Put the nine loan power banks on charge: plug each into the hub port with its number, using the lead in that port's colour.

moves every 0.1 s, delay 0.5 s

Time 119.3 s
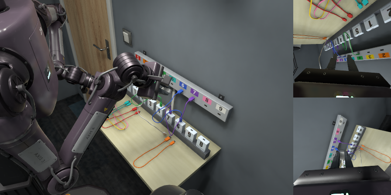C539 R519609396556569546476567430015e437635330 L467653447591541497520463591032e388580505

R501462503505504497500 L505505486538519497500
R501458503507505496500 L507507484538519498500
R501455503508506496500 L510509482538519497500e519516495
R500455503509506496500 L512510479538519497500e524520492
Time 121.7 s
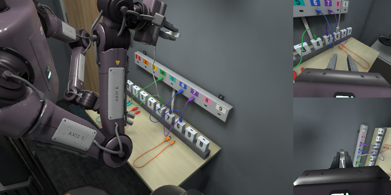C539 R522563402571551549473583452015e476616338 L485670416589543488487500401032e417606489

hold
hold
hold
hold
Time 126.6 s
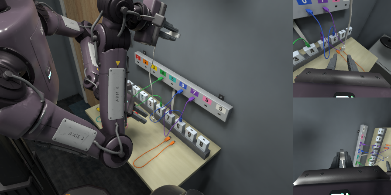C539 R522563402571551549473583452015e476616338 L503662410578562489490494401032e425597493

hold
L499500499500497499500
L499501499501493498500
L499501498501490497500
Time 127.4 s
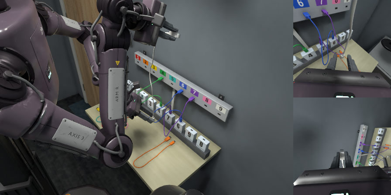C539 R521563402571551549473583452015e476616338 L507661410578562490493494400032e426598492

L499499499500492496500
hold
hold
hold
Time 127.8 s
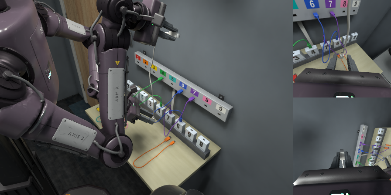C539 R521563402571551548473583452015e476616338 L507662410582556508514494401032e440601480

hold
hold
hold
L501498500501498500500
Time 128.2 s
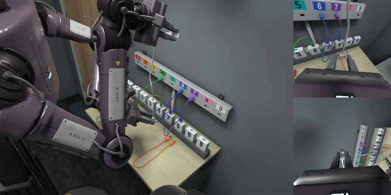C539 R522563402571551549473583452015e476616338 L507662409583553514521494402032e447600474

L502498500502497500468
L501498499
hold
L498499500
hold
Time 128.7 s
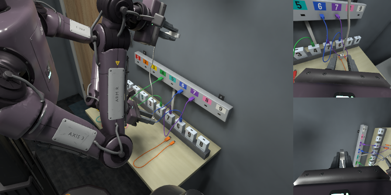C539 R521563402571551549473583452015e476616338 L508662410583554515521494402032e448600473

hold
hold
hold
hold
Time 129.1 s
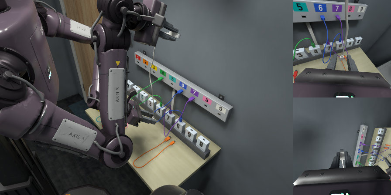C539 R522563402571551549473583452015e476616338 L509661410583553517523496403025e449599472

hold
R504500501497498496500
R511501503493494491500
R519503504489491485500
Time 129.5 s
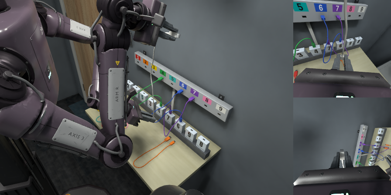C539 R521563402571551549473583452015e476616338 L509661410583553517523495403011e449599472

R525505506486488481500
R531506507482486476500
R534506509479486473500
R536506509478487471500
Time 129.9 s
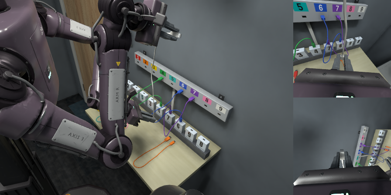C539 R524563402572549549481582446015e474617338 L509662410583553517523495403011e449599472

R536506508477488470500e487506506 L498498498499500500500
R536506508477489470500e502502491 L499495497496500501500
R536505508477491471500e514498479 L502491496493501502500
R530503506480493475500e518494477 L505491495488502504500e454519527
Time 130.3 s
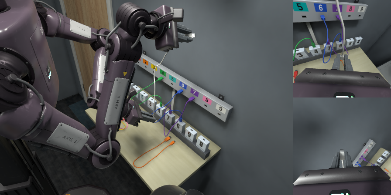C539 R538566406577537553519565426015e464623343 L509662410583553517523495403011e449599472

R524502505482494479500 L505493495484502505500
R522500504483494481500 L507493495483501506500
R521498501481493483500 L517491489486496509500
R521497498479491485500 L528488484491490512500
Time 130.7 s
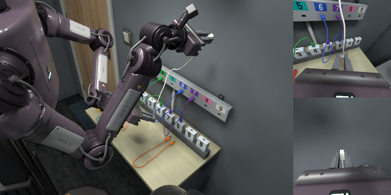C539 R554569410581521556552520417015e463624340 L509660409582556514523490403011e443602476

R520494494479488490500 L533487481500485511500
R515492489480485496500 L534487479511482508500
R508493487482483500500 L536489482519481504500
R502497487484482503500 L537494488521482502500
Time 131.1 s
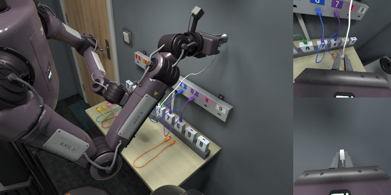C539 R565570413580513559560480423015e471621332 L514656406576565501526471408011e424613480

R497504488486480504500e529461496 L536504501517487498500
R495511489488478504500e526462482 L533516514511493496500
R496518489490478503500e522464473 L529525522506497495500
R497522489491477502500e517465472 L525527523504500496500
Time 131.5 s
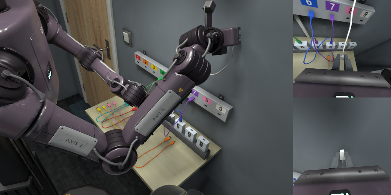C539 R572567409568525569571455447015e483609333 L530652398563572528552487416011e443615457

R498522488494479501500e514467478 L518524518502501497500
R498519489497482501500e510470484 L510520511
R497515492499486500500e508475490 L504513505
R497510494499490500500e505478493
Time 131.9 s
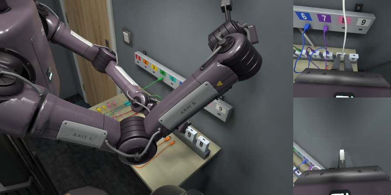C539 R572572403542541581585452480015e494594327 L546658402560562550564500423011e455608443

R497505498e504485496
R497501500500499500500
hold
hold
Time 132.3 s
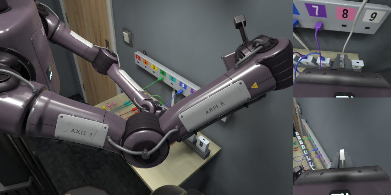C539 R573580399520546586588453505015e498584320 L552666407562560551563500423011e455608440

hold
hold
L498499501
R496499503 L498499502
